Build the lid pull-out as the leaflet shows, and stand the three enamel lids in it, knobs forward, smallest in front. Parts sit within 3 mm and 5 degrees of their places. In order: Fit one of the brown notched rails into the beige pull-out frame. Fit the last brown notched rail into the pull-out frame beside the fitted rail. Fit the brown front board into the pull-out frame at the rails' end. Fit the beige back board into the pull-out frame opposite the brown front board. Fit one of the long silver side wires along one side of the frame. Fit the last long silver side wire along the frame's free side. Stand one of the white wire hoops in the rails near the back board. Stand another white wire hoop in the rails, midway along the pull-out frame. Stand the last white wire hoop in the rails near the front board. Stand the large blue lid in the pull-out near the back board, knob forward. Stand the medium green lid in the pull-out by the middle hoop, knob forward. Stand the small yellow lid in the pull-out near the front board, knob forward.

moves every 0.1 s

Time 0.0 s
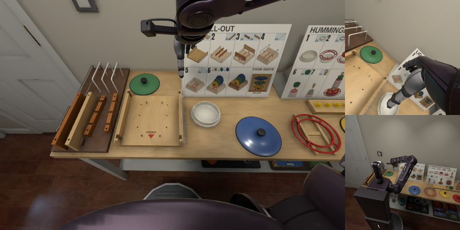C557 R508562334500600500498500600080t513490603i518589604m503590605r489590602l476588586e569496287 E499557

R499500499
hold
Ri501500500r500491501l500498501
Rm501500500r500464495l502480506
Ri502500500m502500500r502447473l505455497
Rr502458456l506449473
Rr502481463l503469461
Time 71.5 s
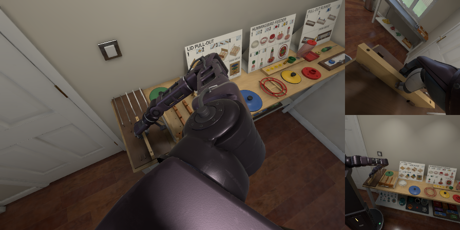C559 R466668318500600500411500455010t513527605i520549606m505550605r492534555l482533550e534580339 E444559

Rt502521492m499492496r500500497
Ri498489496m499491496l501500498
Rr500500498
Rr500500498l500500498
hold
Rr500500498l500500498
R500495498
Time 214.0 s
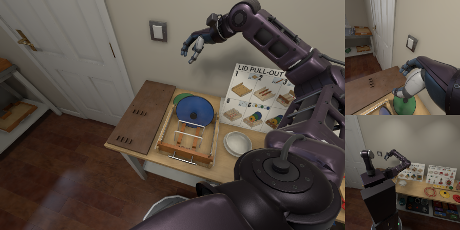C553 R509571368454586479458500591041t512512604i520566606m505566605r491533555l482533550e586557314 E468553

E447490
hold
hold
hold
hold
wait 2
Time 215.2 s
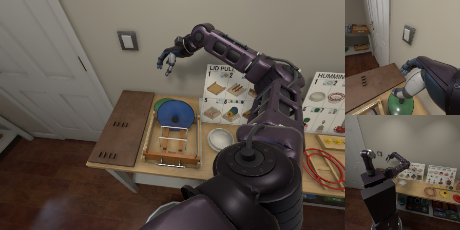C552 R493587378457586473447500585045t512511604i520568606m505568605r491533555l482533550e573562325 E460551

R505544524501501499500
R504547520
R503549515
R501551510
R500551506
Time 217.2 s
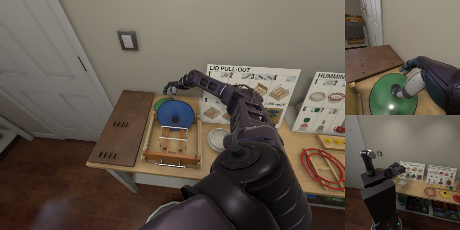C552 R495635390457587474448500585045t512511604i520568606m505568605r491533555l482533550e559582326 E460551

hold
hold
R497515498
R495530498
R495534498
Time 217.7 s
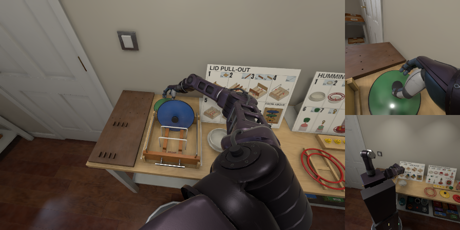C552 R494643390457586474447500585045t512511604i520568606m505568605r491533555l482533550e557586325 E460551

R497528499
R499520498
R500513498
hold
R500501499
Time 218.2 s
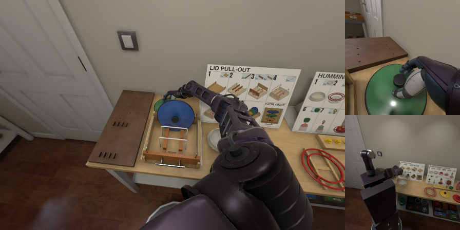C552 R494651389457587474448500585045t512511604i520568606m505568605r491533555l482533550e551591324 E460551

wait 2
Rt500505500i500495500m500495500
hold
Rt500505500i500495500m500495500
Rt500504500i500494500m500495500
Rt500504500i500494500m501495500
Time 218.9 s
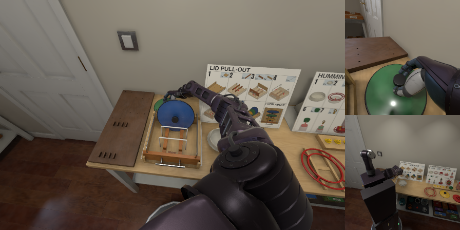C552 R494651390457587474448500585033t512516604i520562606m505562605r491533555l482533550e551591324 E460551

Rt500504500i500494500m501495500
Rt500499500i500494500m500495500
Ri500498500m500495500
Rt501507499i499496499m500497499
Rt502521495i499492497m500494497r500501498l500500498
Rt503531490i498487495m499490495r500500497
Rt503531489i498485495m499488494
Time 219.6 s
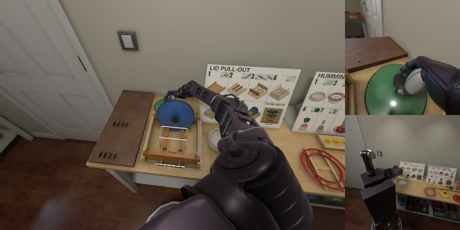C552 R494651389457587474448500585024t513519604i520556605m505556605r492534554l482533548e551591324 E460551

Ri498483494m499486494r500500498l501500498
Rr500500498
Rr500500498l501500498
Rm500489495r500500498l500500498
hold
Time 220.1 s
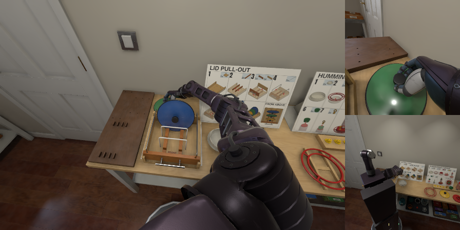C552 R494651389457587474448500585022t513520604i522557605m504554605r492533550l482533545e551591324 E460551

R500495499i496482494r500500498l500500498
R499474498
R499450497
R500436495
R500434494m501491496r500501499l500501499
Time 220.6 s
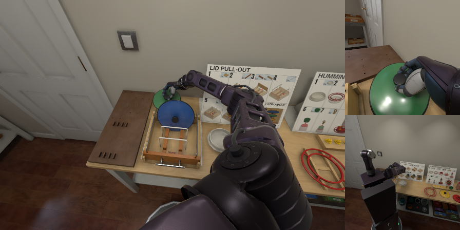C552 R494632389458587474448500585021t510521604i522556605m504553604r492533549l482533544e560583325 E460551

R499434495e520466503
R499435496
R499435496
R499437495t507528489i495481493r500501499l500501500
R499448495
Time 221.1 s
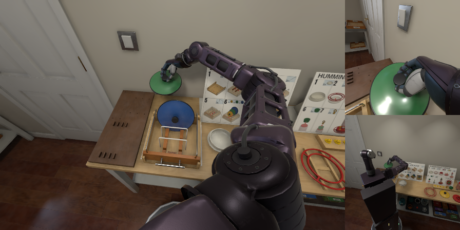C552 R494600387458587474448500585021t511521604i521557605m505553604r492535547l482535543e567568327 E460551

R500462496
R500479498
Rr499501500
R499498499
hold
hold
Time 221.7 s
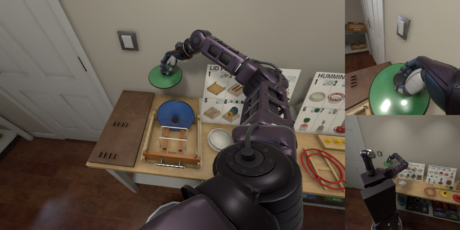C552 R494593387457587474448500585022t512521604i521557605m505553604r491536547l482535543e567565327 E460551

hold
B499500500
B492502500
B479506499
B465511497
Rm500492497 B453515496
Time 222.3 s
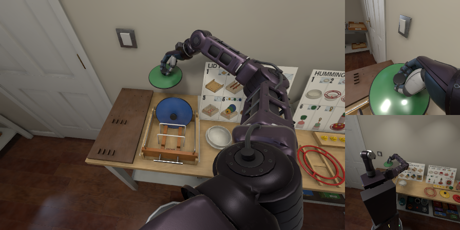C552 R494593385458587473448501585022t512521604i521557606m505553604r491536547l482535543e569565324 E460551

B446516496
B443517496
B447516496
B453514496
B465511497
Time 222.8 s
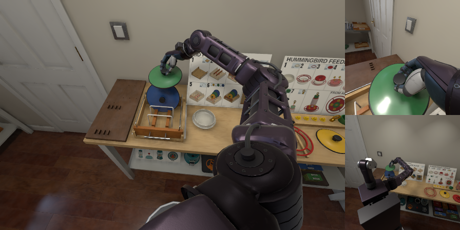C551 R494592387457587474448500585022t512521604i521557606m505553604r491536547l482535543e567566328 E460551

B478507498
hold
hold
hold
hold
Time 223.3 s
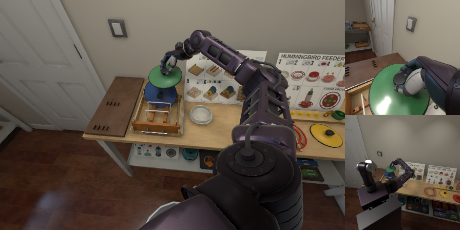C552 R494593386457587474448500585022t512521604i521557606m505553604r491536547l482535543e568565326 E460551

hold
hold
hold
hold
R494498488509494494500
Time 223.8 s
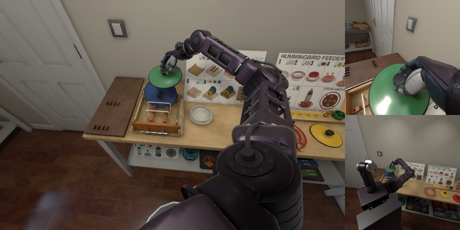C552 R494593387457587474448500585022t512521604i521557606m505553604r491536547l482535543e567565327 E460551

R490497476518489489500
R487497469523486486500
R488498469523485486500
R488501473522485486500
R489505478521485486500
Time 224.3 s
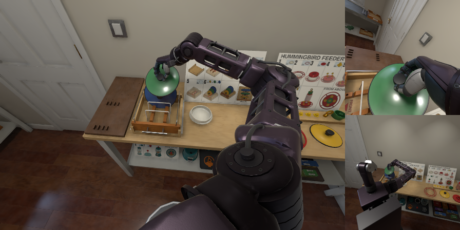C552 R489593375481598501428485568022t513521604i521557606m505553604r491536547l482535543e572563325 E460551

R490506483522485486500
R492506486522485486500
R493508487522485485500
R494509488522486485500
R494510488523486486500t503528489i496479492m501493497
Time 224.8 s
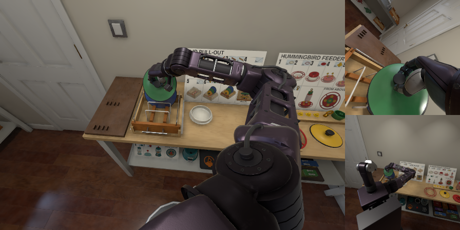C552 R486597369501593538410485540022t513521604i521557606m505553605r491536547l482535543e571565325 E460551

R493511489523485486500
R494512489522485486500
R494511490521486486500
R496509491518489489500
R497506493513492492500
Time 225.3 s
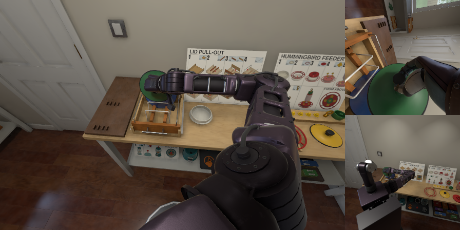C552 R484602366507571570401497513022t513521604i519558606m506553605r491536547l482535543e570569325 E460551

R498503495507495495500
R499500498503498498500
R499499499
hold
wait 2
Rt502528490i498479493
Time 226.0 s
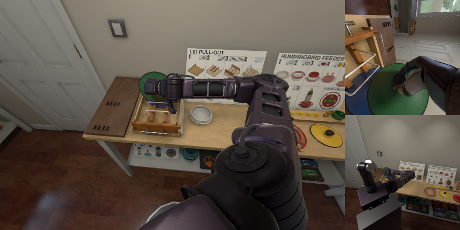C552 R483603365507566575400500509022t513521604i519558606m506553605r491536547l482535543e570570325 E460551

hold
hold
R500511500498502500500
R500524502496504500500
R500531502495505500500
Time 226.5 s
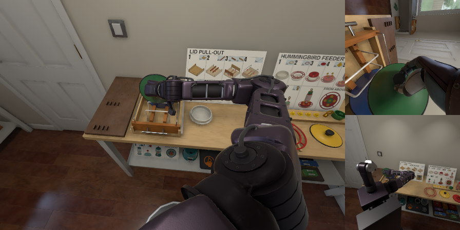C552 R483608366509568573401500511022t513521604i519558606m506553605r491536547l482535543e569571325 E460551

R500530502496504499500
R499530500
R500529500500501500500e497508499
R500524500t501528489m500493497e498506499
R500517500e499506498
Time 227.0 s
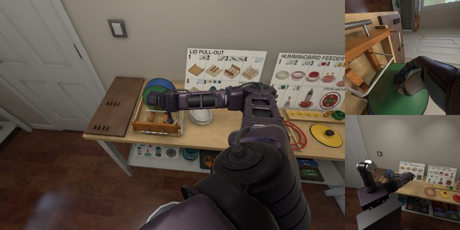C552 R484623367512570570401501515022t512521604i519558606m506554605r491536547l482535543e566577325 E460551

R499509499
hold
hold
hold
Rt505527490
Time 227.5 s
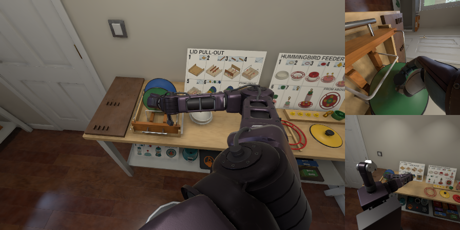C552 R484626367512571570401501515022t510521604i519557606m506554605r491536547l482535543e566578324 E460551

hold
hold
R500499498500501500500
R500500498499504499500
R500501497498504499500
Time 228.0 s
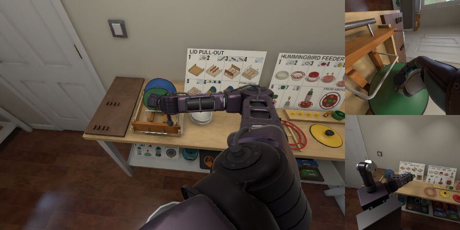C552 R484626367513571569402502517022t510521604i519558606m506554605r491536547l482535543e565579324 E460551

R499501498
R500502499t505528490m499492497
R500504500
R500505500499500500500
R499504500498500500500
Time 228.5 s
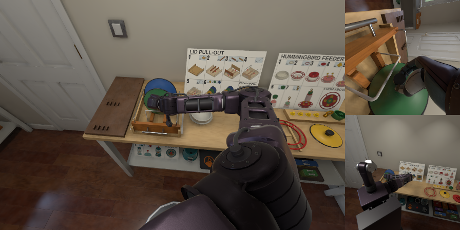C552 R484628367515572568402503519022t511521604i518558606m505554605r491536547l482535543e565580324 E460551

R499503500496500500500
R500503501495500500500
R500503501495500500500
R500503501495500500500
R499503500496500500500
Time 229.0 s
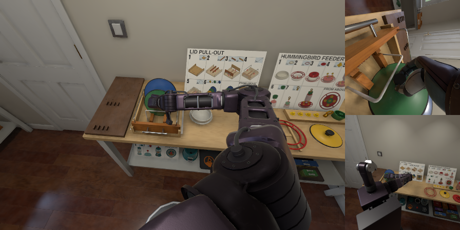C552 R484630368515578561402504519022t511521604i518558606m505554605r491536547l482535543e564579325 E460551

hold
R500500499
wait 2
Rt505524492i499482494m500493497
Rt502510498i500492498m500497499
Rt500499500i500501500m500501500
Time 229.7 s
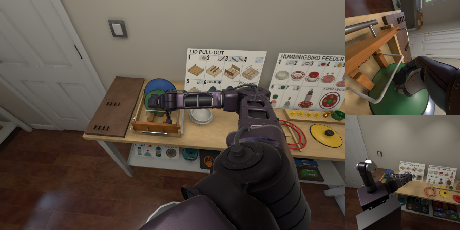C552 R484631368515579560402504519023t510520604i519558606m504554605r491536547l482535543e564579325 E460551

Rt500497500i499503500m500503500
Rt500496500i499505500m500505500
Rt501491500i499509499m500512500r500500501l500499502
R499500499t502493500i500508499m501514500r500498505l501498503
Rt502496500i501503500m501512500r500499504l501498505
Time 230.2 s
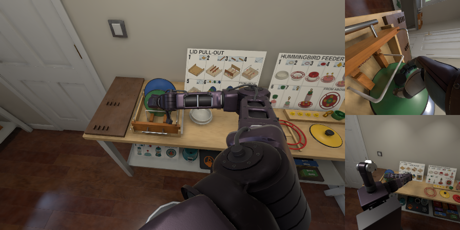C552 R484631368515579560402504519043t512512604i518568605m505567605r491534550l482533546e564579325 E460551

Rt501500500m501508500l500500503
Ri501498500m501504500r500500502l500500503
Rm501501500
Rm500499500r500500502
Rm500496500r500500502
Rm499495500l501500501
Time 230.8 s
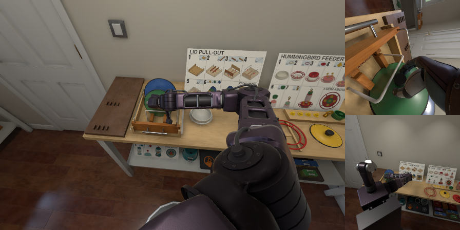C552 R484631368515579560402504519043t512512604i520566605m506570605r491534554l482533549e564579325 E460551

R499491495m499495500
R496471486r500500501
R496451482
R499442486499501501500
R504447495495504502500
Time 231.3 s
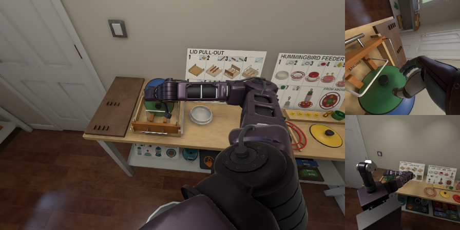C551 R484612362515579559402504520041t512512604i520566605m505566605r491534555l482533550e566573326 E460551

R511461505487510506500m500501500
R516474511480515509500
R519481514477518510500
R521482515477519511500
R522484516477519511500
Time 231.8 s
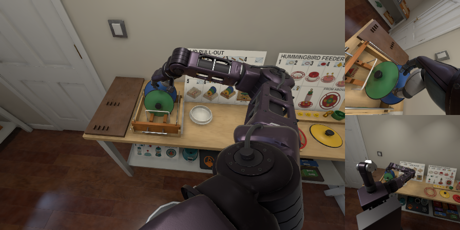C552 R492600368512597523411500546041t512512604i520566605m505567605r491534555l482533550e570565326 E460551

R523486515478518512500
R524488514479518514500
R524490514481518517500
R524492514483518519500
R523493513484518519500
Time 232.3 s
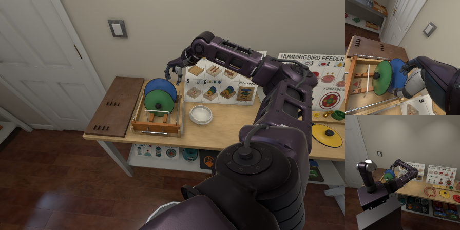C552 R504595374485598488430498571041t512512604i520566605m505567605r491534555l482533550e577559322 E460551

R524494513484518519500
R522494512485517518500
R518495510488514515500
R512497506492510510500
R505499502
